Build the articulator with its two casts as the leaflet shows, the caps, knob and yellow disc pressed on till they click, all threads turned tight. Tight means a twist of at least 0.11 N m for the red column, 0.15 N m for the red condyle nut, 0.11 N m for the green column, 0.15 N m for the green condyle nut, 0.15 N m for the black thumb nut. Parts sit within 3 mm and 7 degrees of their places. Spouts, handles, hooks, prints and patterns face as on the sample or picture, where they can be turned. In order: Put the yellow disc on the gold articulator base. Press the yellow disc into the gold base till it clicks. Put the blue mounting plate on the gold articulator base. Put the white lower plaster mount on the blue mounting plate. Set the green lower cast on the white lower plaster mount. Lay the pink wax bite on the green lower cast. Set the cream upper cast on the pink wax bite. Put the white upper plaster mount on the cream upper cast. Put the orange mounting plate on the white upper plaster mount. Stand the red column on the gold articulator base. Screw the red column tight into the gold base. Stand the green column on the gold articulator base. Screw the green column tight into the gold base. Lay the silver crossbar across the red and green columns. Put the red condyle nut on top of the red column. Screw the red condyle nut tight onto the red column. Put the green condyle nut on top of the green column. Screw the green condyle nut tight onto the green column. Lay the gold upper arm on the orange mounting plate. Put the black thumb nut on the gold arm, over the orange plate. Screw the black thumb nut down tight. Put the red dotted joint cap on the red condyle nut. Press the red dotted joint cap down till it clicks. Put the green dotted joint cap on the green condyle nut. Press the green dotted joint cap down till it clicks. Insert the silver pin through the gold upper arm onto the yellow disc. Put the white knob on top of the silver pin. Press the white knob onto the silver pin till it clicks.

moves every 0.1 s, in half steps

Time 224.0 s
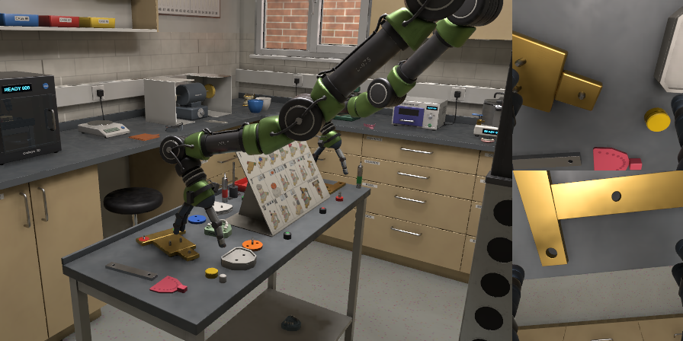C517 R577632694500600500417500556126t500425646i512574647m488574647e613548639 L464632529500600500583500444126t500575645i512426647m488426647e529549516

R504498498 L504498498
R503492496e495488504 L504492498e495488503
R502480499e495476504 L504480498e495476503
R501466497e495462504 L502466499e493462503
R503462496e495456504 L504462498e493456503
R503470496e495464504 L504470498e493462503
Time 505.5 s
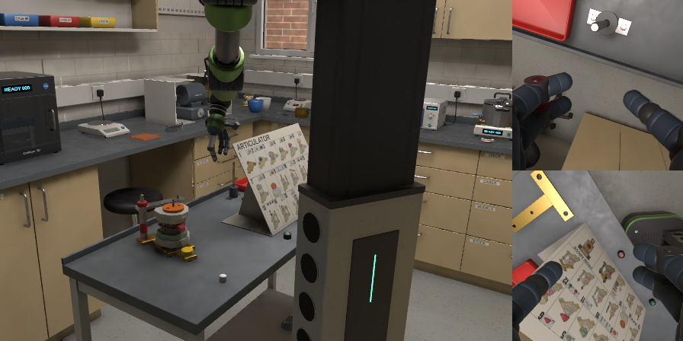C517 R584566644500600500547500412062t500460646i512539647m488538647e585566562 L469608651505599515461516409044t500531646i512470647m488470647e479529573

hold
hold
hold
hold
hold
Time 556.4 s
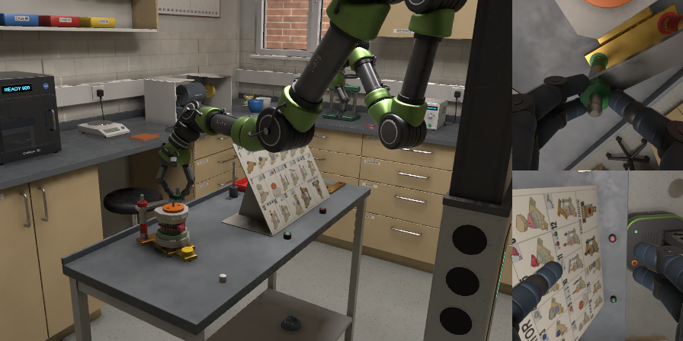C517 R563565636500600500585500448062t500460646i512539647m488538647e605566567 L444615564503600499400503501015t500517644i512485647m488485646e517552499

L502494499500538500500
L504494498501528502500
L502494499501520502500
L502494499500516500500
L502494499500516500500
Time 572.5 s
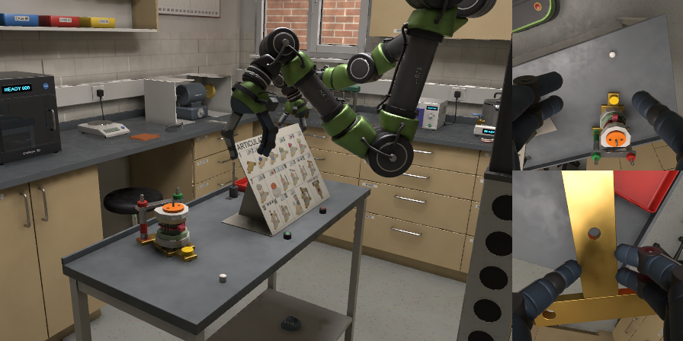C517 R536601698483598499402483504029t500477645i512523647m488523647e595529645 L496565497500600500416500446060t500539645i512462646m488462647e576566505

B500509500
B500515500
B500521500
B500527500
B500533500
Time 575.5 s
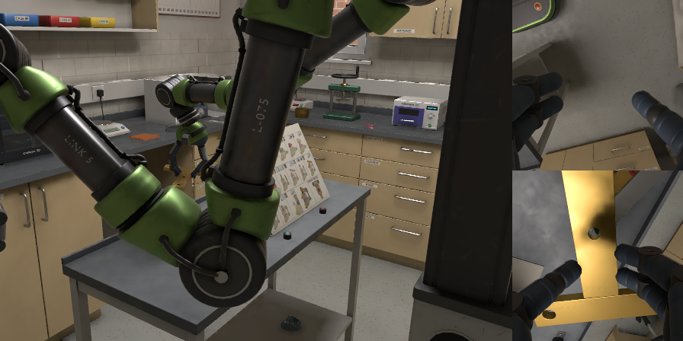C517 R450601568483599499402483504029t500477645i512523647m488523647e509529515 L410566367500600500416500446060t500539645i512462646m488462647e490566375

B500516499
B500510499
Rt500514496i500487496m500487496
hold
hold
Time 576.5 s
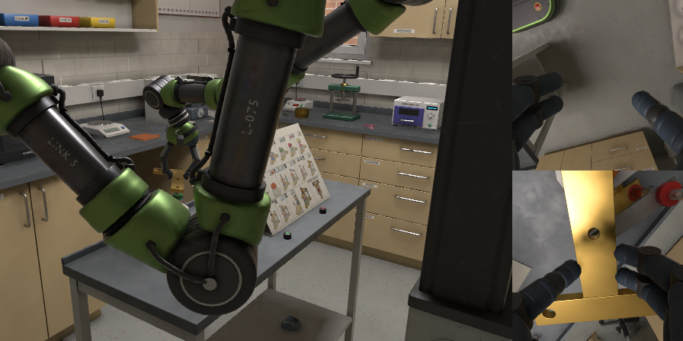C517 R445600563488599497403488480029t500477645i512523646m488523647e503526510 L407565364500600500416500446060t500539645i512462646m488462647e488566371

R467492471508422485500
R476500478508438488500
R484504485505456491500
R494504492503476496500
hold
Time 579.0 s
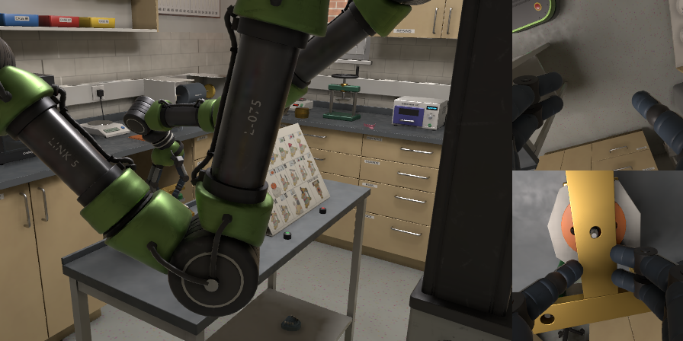C517 R441610546497600500420497440024t500478645i512519646m488519645e503536496 L408565363500600500416500446060t500539645i512462646m488462647e488566371

hold
Rt500515495m500491498
hold
hold
Rt500508497i500495498m500495498
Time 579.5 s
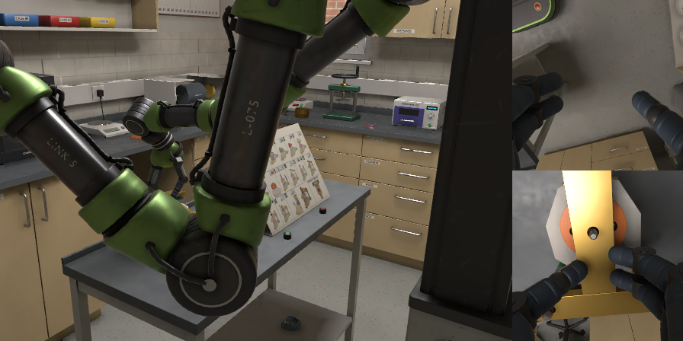C517 R441611546498600499420498440018t500483644i512518645m488518645e503536496 L407565364500600500416500446060t500539645i512462646m488462647e488566371

Rt500496501i500505501m500505501
R504504500t500482502i500517502m500517502
R504500500t500478502i500521502m500521502
R506486499t500475502i500518501
R507470501497494499500t500487500i500509500
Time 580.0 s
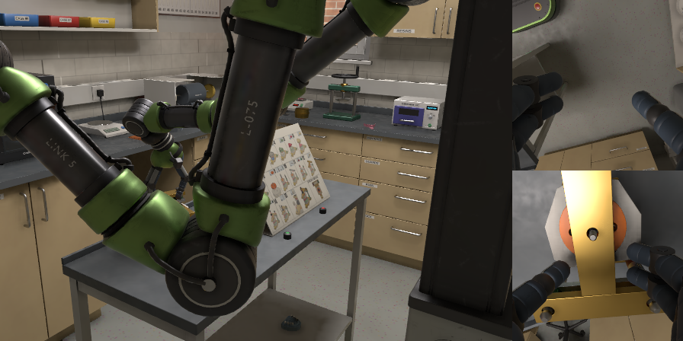C517 R441611546498600499420498440055t500464646i512535647m488535647e503536496 L407565364500600500416500446060t500539645i512462646m488462647e488566371

R514458507491464495500t500496500
R523458511483432492500
R528468513479414488500
R527480516481414487500t500501500
R522492514485432487500
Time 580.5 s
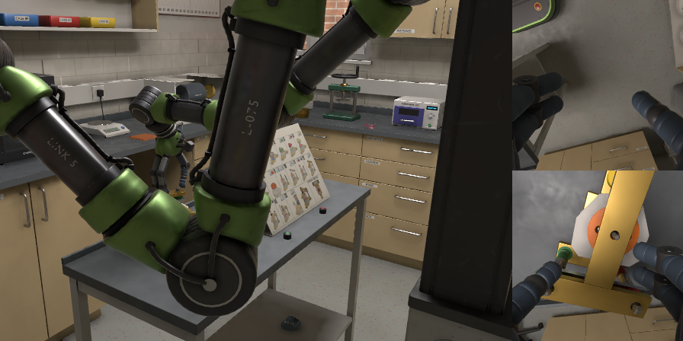C517 R444604547505599490447494415062t500459645i512539647m488538647e508541496 L408565364500600500416500446060t500539645i512462646m488462647e488566371

R515498508491452491500
R508498503496474495500
R506498499499488498500
hold
hold
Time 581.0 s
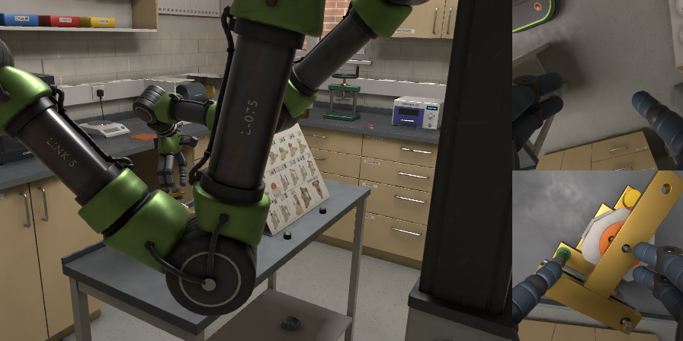C517 R446603549513598487473491404062t500460645i512539647m488538647e509542496 L407565364500600500416500446060t500539645i512462646m488462647e488566371

hold
hold
hold
hold
R503500501
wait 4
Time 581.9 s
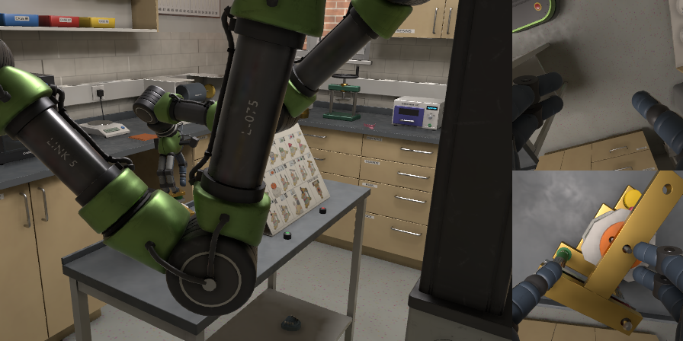C517 R446604549513598487472491404062t500460645i512539647m488538647e509542496 L407565364500600500416500446060t500539645i512462646m488462647e488566371

B501495500
B502489500
B503482500
B504477500
B505471500
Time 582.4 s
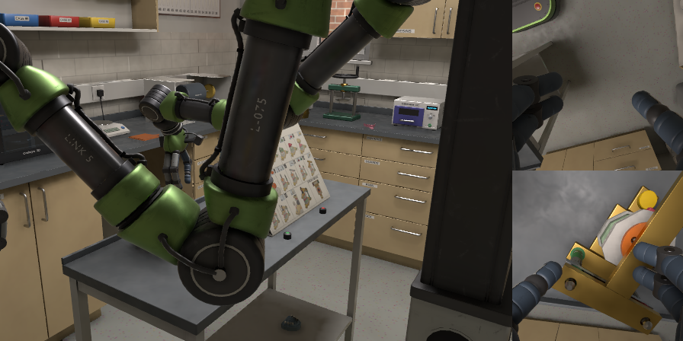C517 R450604557513598487472492404062t500460645i512539647m488538647e512542502 L411565371500600500416500446060t500539645i512462646m488462647e490566378

B505466500
B506460500
B507456499
B508451499
B508447500
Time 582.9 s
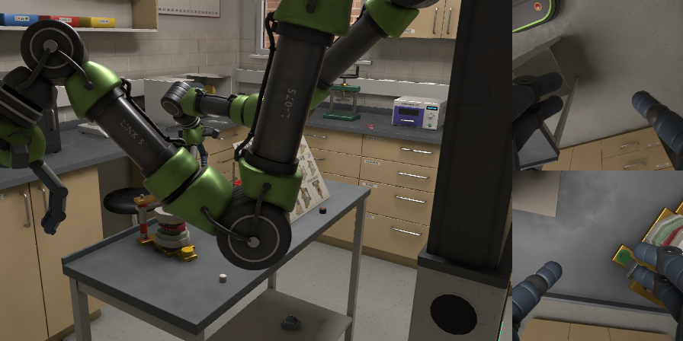C517 R460603579513598488472492404062t500460645i512539647m488538647e522542523 L421565393500600500416500446060t500539645i512462646m488462647e500566398

B509443500
B510440500
B510437499
B510435500
B511432500
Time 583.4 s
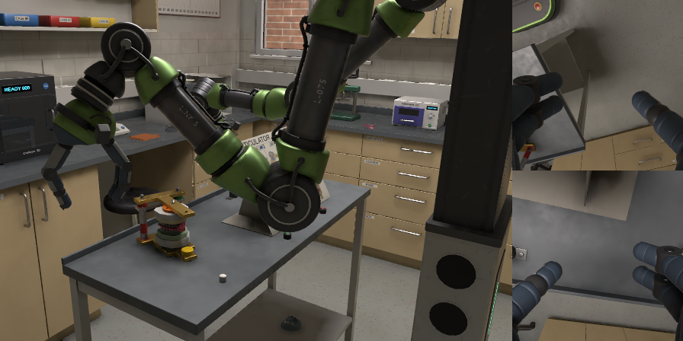C517 R474604610513598487472491404062t500460645i512539647m488538647e536542553 L435565425500600500416500446060t500539645i512462646m488462647e514566429

B512430500
B511429499
B511429499
B511429500
B512429500
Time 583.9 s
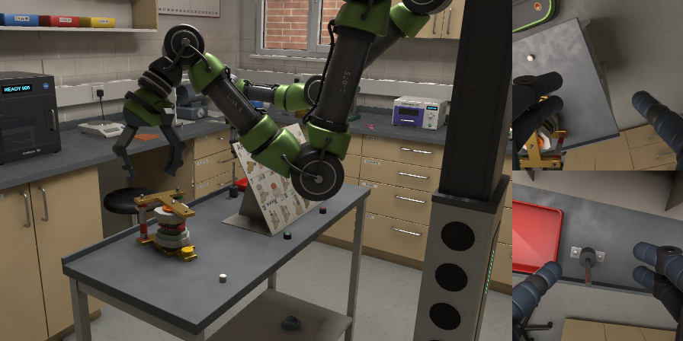C517 R491604646513598487472491404062t500460645i512539647m488538647e552542589 L451565461500600500416500446060t500539645i512462646m488462647e530566465

B511430500
B511431499
B511433499
B511435500
B510438500
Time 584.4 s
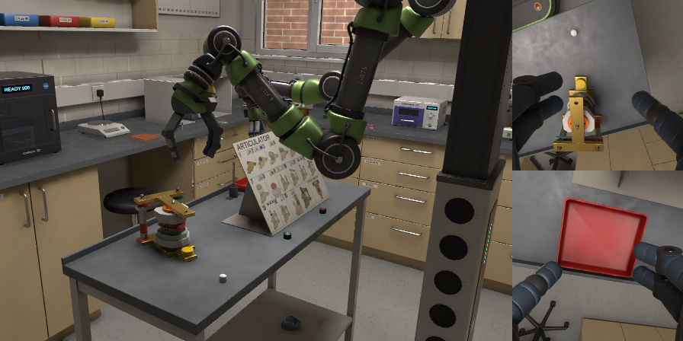C517 R507604681513598487472491404062t500460645i512539647m488538647e568542624 L467565496500600500416499446060t500539645i512462646m488462647e546566499

B509442500
B509445499
B508449500
B507453500
B507458500
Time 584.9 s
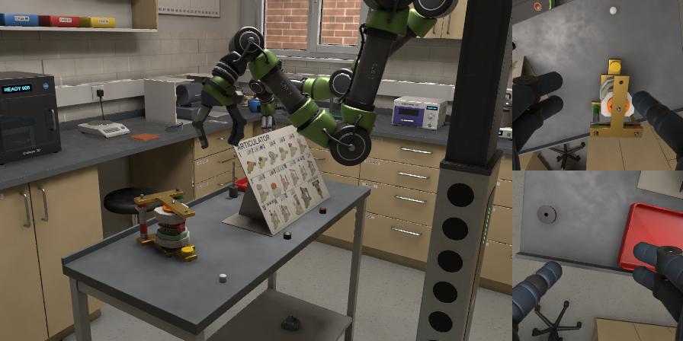C517 R519604707513598487472491404062t500460645i512539647m488538647e580542651 L479565522500600500416499447060t500539645i512462646m488462647e558566526

B506463499
B505468500
B504474500
B503480500
B502485500
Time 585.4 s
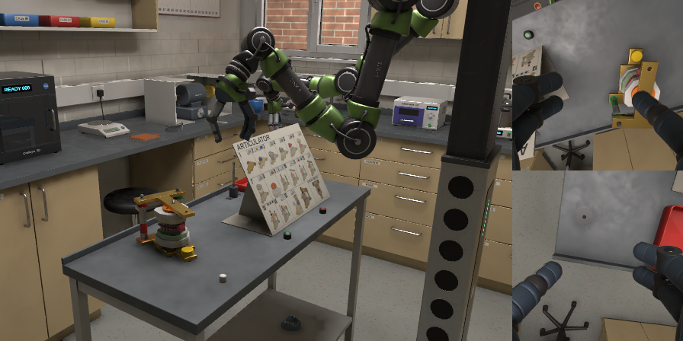C517 R526604721513598487472491404062t500460645i512539647m488538647e588542666 L485565536500600499415499447060t500539645i512462646m488462647e565566541

B502491500
hold
hold
hold
hold
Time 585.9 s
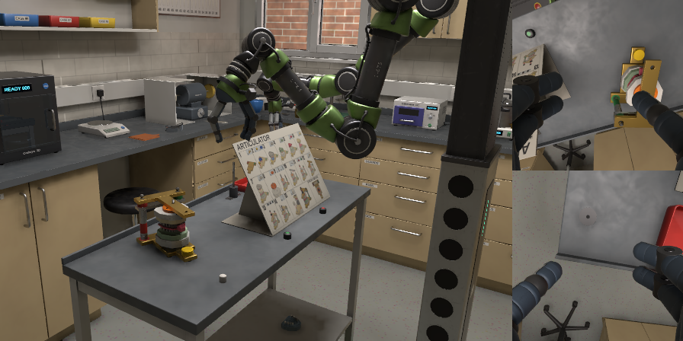C517 R526604721513598487472491404062t500460645i512539647m488538647e588542668 L485565536500600500415500447060t500539645i512462646m488462647e566566544

hold
hold
hold
hold
hold
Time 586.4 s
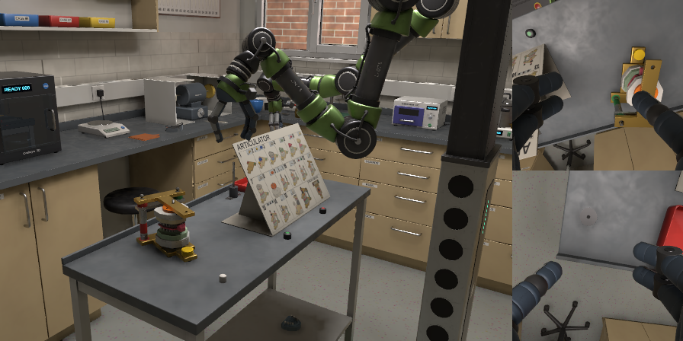C517 R526604722513598487472491404062t500460645i512539647m488538647e588542668 L486565537500600500415500447060t500539645i512462646m488462647e566566544

hold
R509514496502492504500
R518538496505480506500
R534576493508462512500
R544606490510448517500
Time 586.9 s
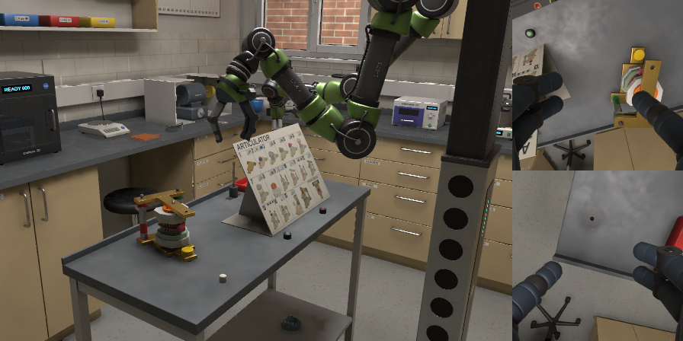C517 R529612721511599492486493401062t500460645i512539647m488538647e593547665 L485565537500600500415500447060t500539645i512462646m488462647e566566544

R550622489510442522500
R544618490508446521500
R534592493506460517500
R522564496503474512500
R510534498503486505500
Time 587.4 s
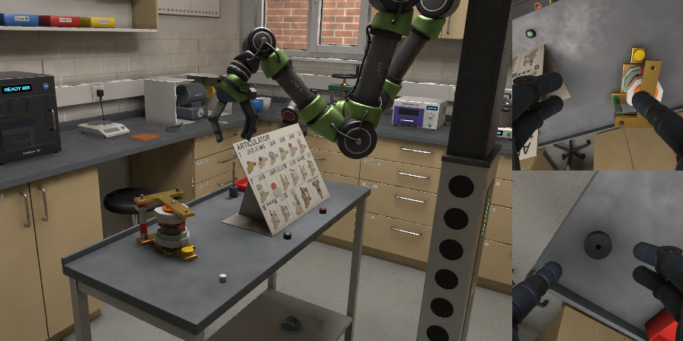C517 R536632720501600498518498402062t500460645i512539647m488538647e609558657 L486565537500600500415500447060t500539645i512462646m488462647e566566544

hold
R504504498
hold
hold
hold
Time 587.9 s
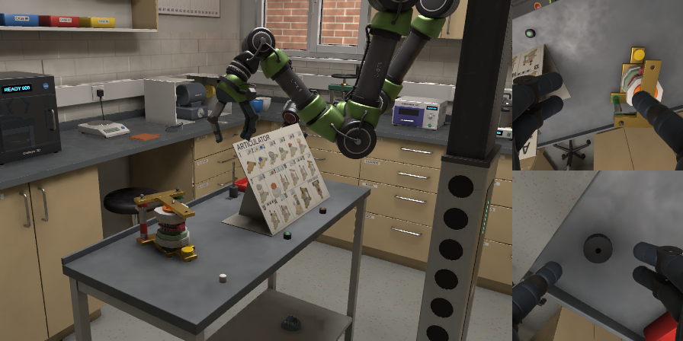C517 R536634719500600498520498402062t500460645i512539647m488538647e610559657 L486565537500600500415500447060t500539645i512462646m488462647e566566544

hold
hold
R501498502
hold
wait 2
R504504500t500504500i500496500m500496500
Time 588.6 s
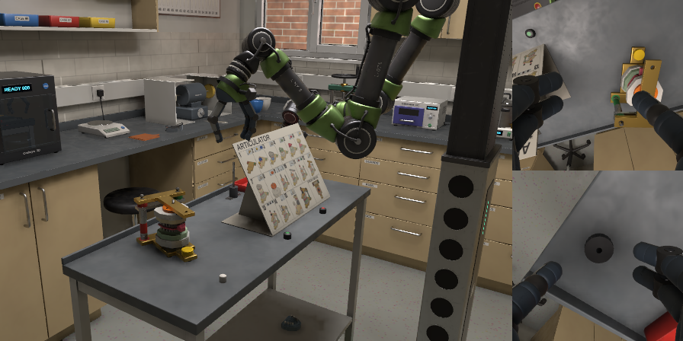C517 R536634720500600498519498402062t500460645i512539647m488538647e610559657 L486565537500600500415500447060t500539645i512462646m488462647e566566544

R503512501t500505500i500495500m500495500
R503526501t500505500i500495500m500495500
R502536499t500505500i500495500m500495500
R502540499t500505500i500495500m500495500
R502538499t500505500i500495500m500494500
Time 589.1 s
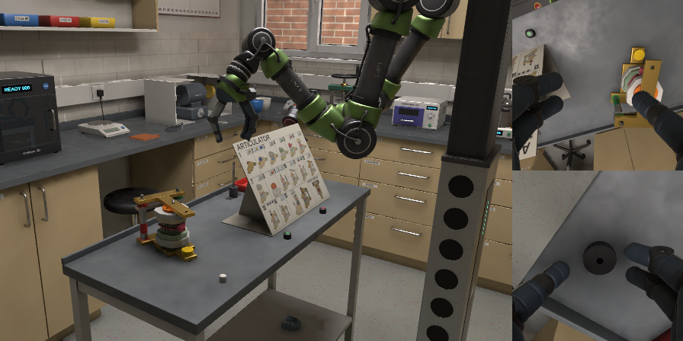C517 R536640720501600498519498402047t500467646i512532647m488531647e609558658 L486565537500600500415500447060t500539645i512462646m488462647e566566544

R502530499t500505500i500495500m500494500
R504520498t500505500i500494500m500494500
R502510499t500505500i500494500m500494500
Rt500505500i500494500m500494500
Rt500505500i500494500m500494500
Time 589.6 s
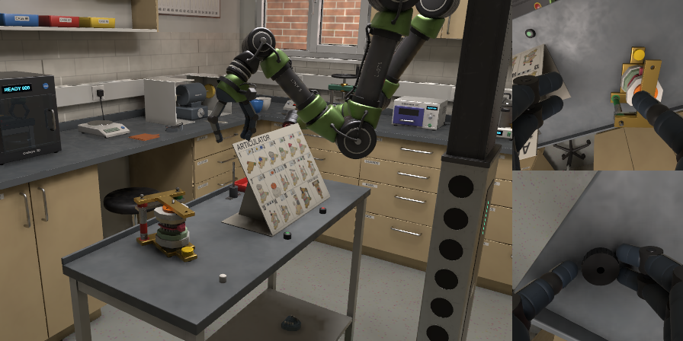C517 R536644720500600498519498402032t500475646i512524647m488523647e607557659 L486565537500600500415500447060t500539645i512462646m488462647e566566544

Rt500505500i500494500m500494500
Rt500505500i500494500m500494500
Rt500501500i500494500m500499500
Ri500497500
Rt500504499i500498499m500495499
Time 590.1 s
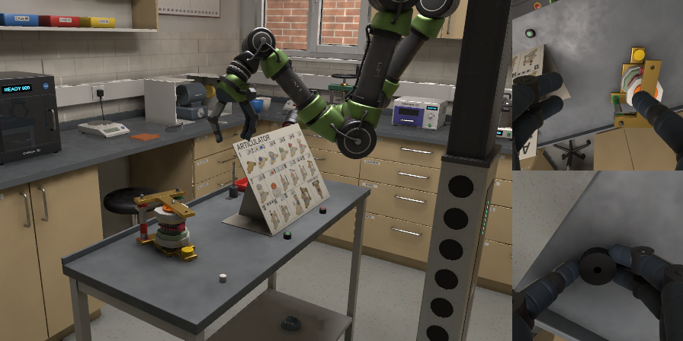C517 R536644720500600498519498402026t500477646i512518647m488520647e607557659 L486565537500600500415500447060t500539645i512462646m488462647e566566544

Rt500508498i500497498m500493498
Rt500506498i500498498m500495498
R502496499t500506498i500497499
R502494499m500495498
R501484497500498500500
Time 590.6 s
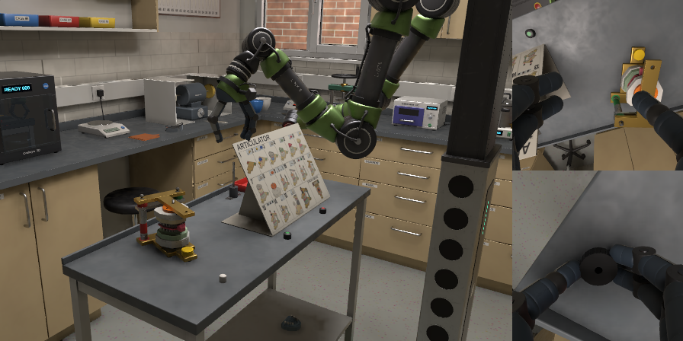C517 R536643720500600498519498402024t500478645i512519647m488519647e607557659 L486565537500600500415500447060t500539645i512462646m488462647e566566544

R498472492500496500500i500496499
R486452480499488498500
R471432463496478495500
R457414447494468492500m500494498
R446406433492458488500
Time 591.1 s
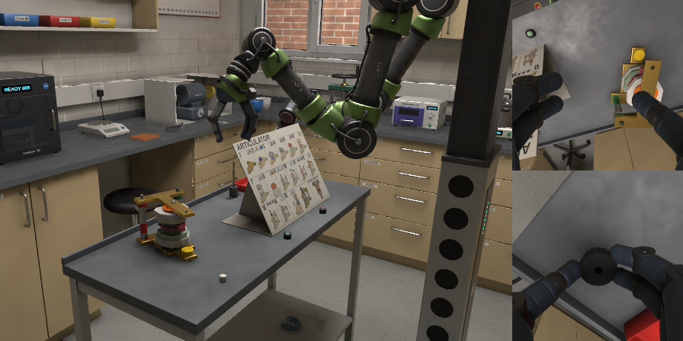C517 R532633715503600497530496405024t500478645i512519647m488519647e608558656 L486565537500600500415500447060t500539645i512462646m488462647e566566544

R441404426494454487500
R436404422495452485500t500506498i500495498m500493498
R439410423495452485500t500507498
R444418429495456485500
R455434442496464486500
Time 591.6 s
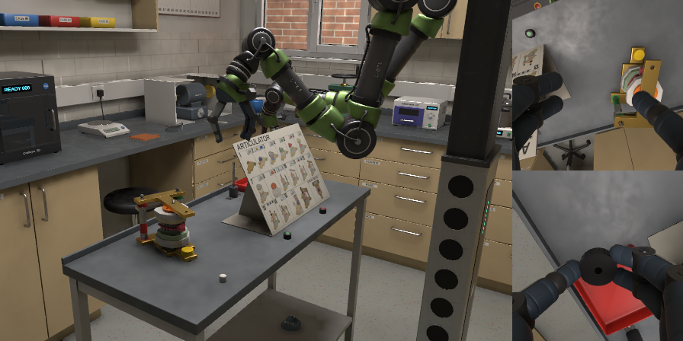C517 R518612697516599497562487422023t500478645i512518646m488519647e601555653 L485565537500600500415500447060t500539645i512462646m488462647e566566544

R469452457498474490500
R482470475497484495500
R492484488499492498500
hold
hold
hold
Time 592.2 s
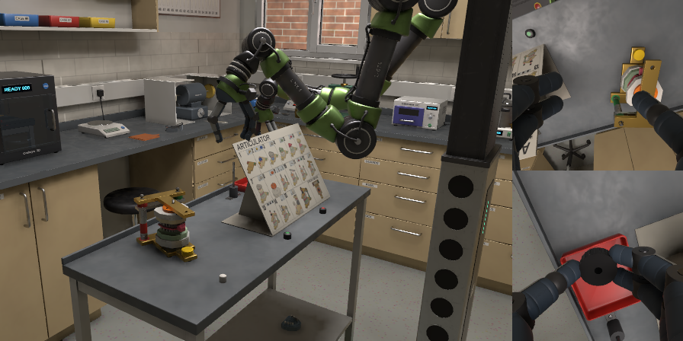C517 R514607693520598498568484429023t500478645i512518646m488519647e597553652 L486565537500600500415500447060t500539645i512462646m488462647e566566544

B500502500
B499506500
B497513500
B495520500
B494528500
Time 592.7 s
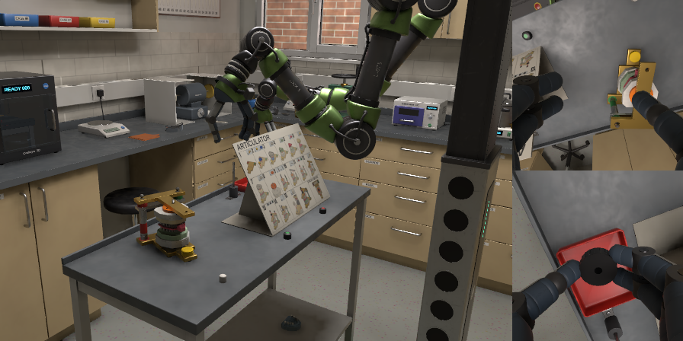C517 R513607689520598497568484429023t500478645i512518646m488519647e595553647 L484565533500600499415499447060t500539645i512462646m488462647e564566539

B493534500
B491540500
B490544500
B489549500
B489553500
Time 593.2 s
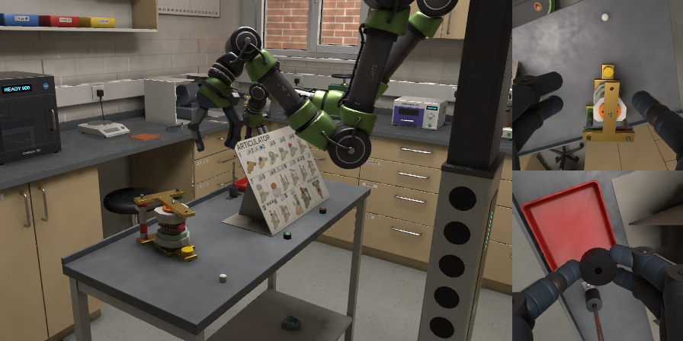C517 R504607667520598498568484429023t500478645i512518646m488519647e587553626 L475565511500600500415499447060t500539645i512462646m488462647e556566518

B488557500
B487560500
B486562500
B486564500
B486564500
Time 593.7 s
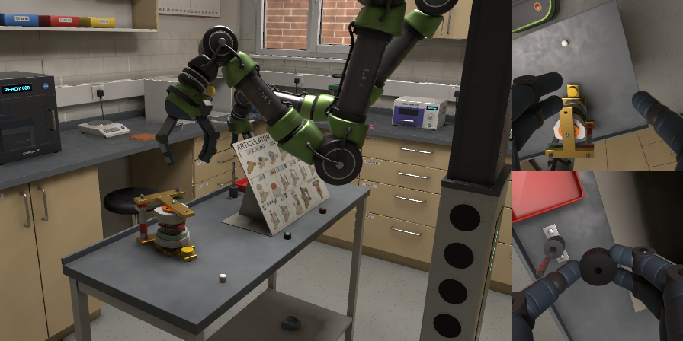C517 R492607636520598498568484429023t500478645i512518646m488519647e574553595 L463565479500600500415500447060t500539645i512462646m488462647e543566486

B486564500
B486563500
B487561500
B487558500
B488555500
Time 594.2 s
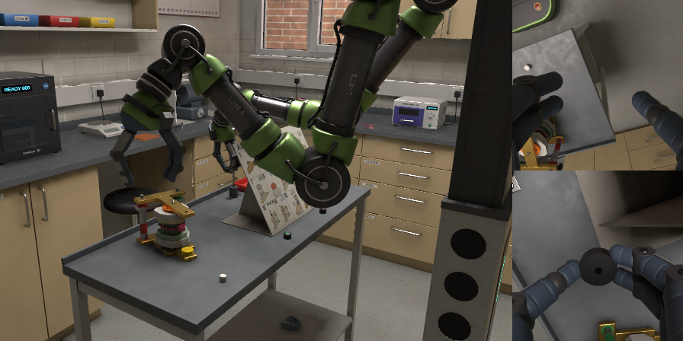C517 R479607603520598498568484429023t500478645i512518646m488519647e561553562 L450565446500600500415500447060t500539645i512462646m488462647e530566454

B489552500
B490547500
B491542500
B492536500
B493530500
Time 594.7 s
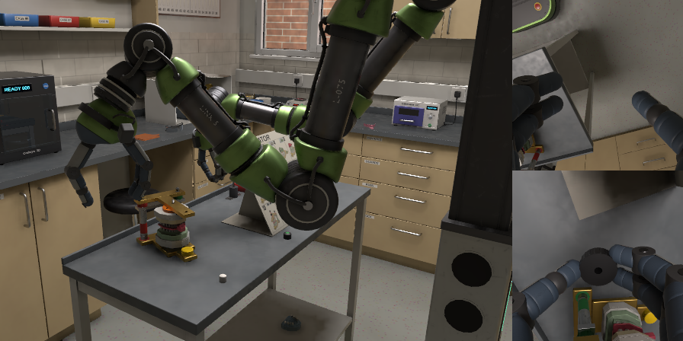C517 R469607579520598498568485429023t500478645i512518646m488519647e552553539 L440565423500600500415500447060t500539645i512462646m488462647e521566430

B495523500
B496517500
B498510500
hold
hold
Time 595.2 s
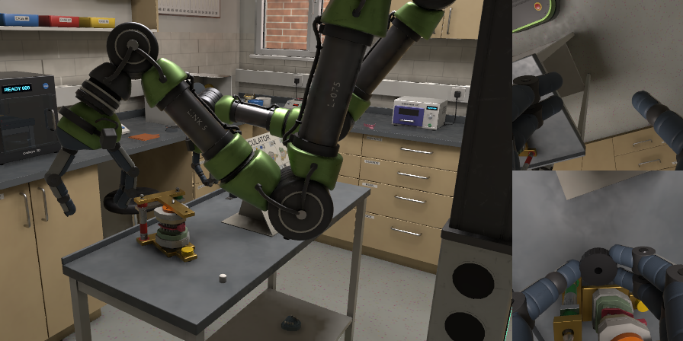C517 R466607572520598498568485429023t500478645i512518646m488519647e549553531 L438565415500600500415500447060t500539645i512462646m488462647e518566423

R497496493499498503500
R489490477500498504500
R472482451502496508500
R458476429502494513500
R449472416501490515500
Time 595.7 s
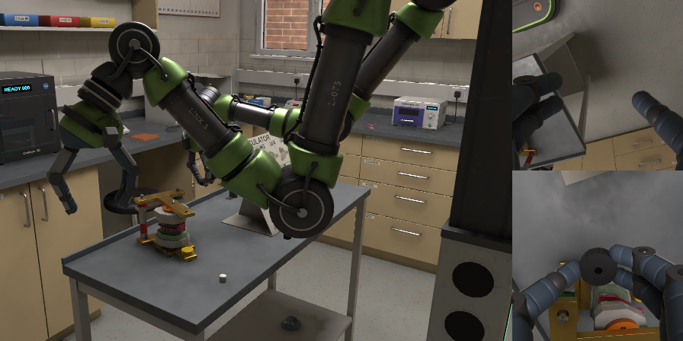C517 R462605566516599499570488430023t500478645i512518646m488519647e549553529 L438565416500600500415500447060t500539645i512462646m488462647e518566423

R444472409501490515500
R441472408498488514500
R442476410498490514500
R447482417498490514500
R453488425499490512500
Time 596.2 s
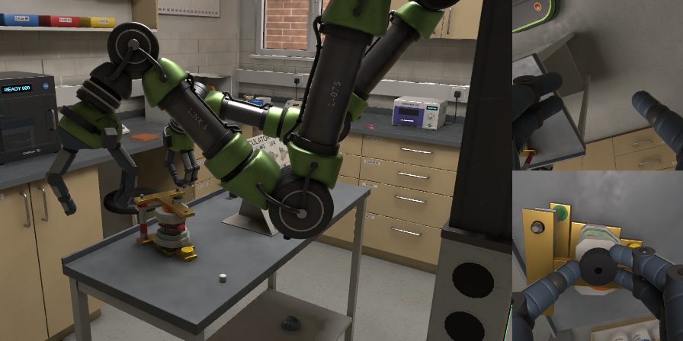C517 R449600547506600499576495436023t500478645i512518646m488519647e545552522 L438565416500600500415500447060t500539645i512462646m488462647e518566423

R465494441500492509500
R477498460
R491500480499498503500
hold
R502498499
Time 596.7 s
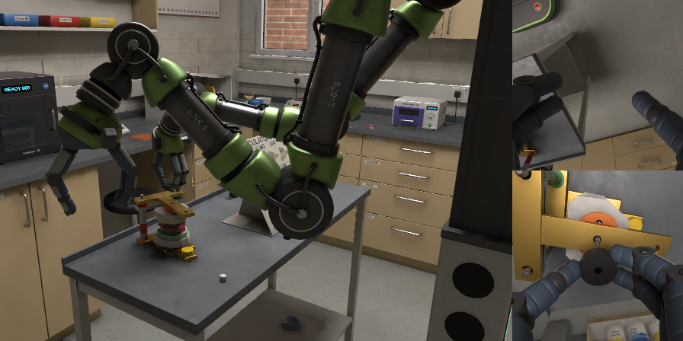C517 R444600538502600499579498439023t500478645i512518646m488519647e543551519 L438565416500600500415500447060t500539645i512462646m488462647e518566423

hold
hold
hold
R505502502499500503500
R509508505
R511518510499500503500
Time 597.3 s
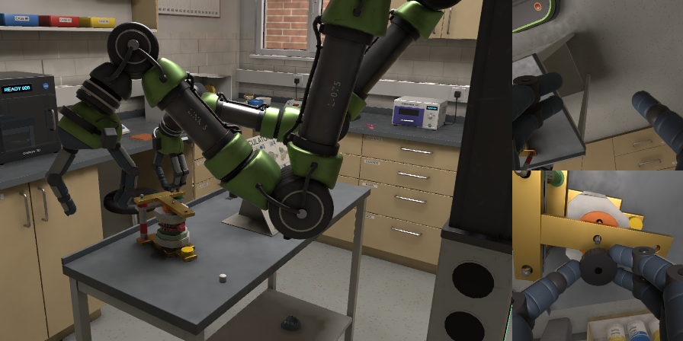C517 R444600539501600499579498439023t500478645i512518646m488519647e543551520 L438565416500600500415500447060t500539645i512462646m488462647e518566423

R514526511499500503500
R511532508
R506532504
R505528502
R504522500
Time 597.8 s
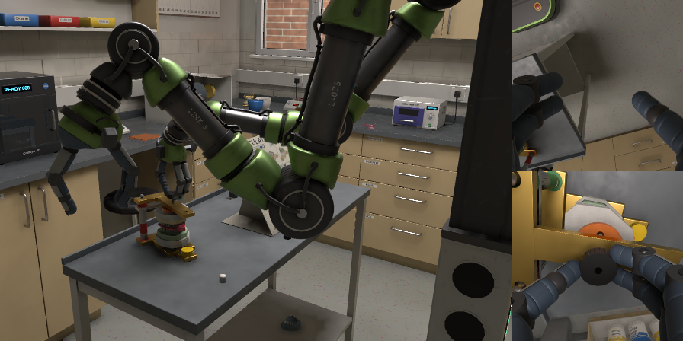C517 R445606540500600498579499439023t500478645i512518646m488519647e545553520 L438565416500600500415500447060t500539645i512462646m488462647e518566423

R504514500
R503508501
hold
hold
hold
Rt500514495i500491497m500487496
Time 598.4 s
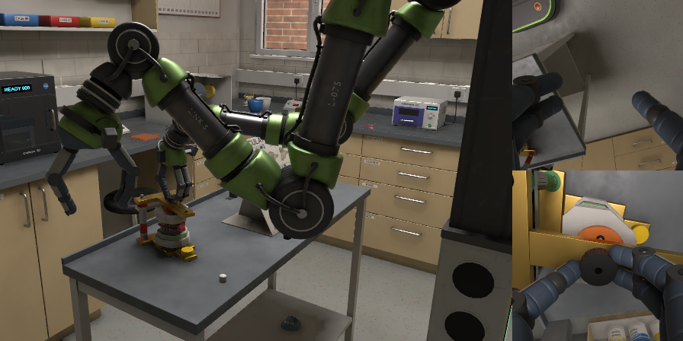C517 R445609540500600498579499439023t500479645i512518646m488519647e546553520 L438565416500600500415500447060t500539645i512462646m488462647e518566423

R504502500t500524489i500483494m500480492
R504506500t500531484i500477491m500474489
R506510499500502500500
R506512499500512500500m500474489
R508514498500530500500t500528486i500478491
R508514498500562500500
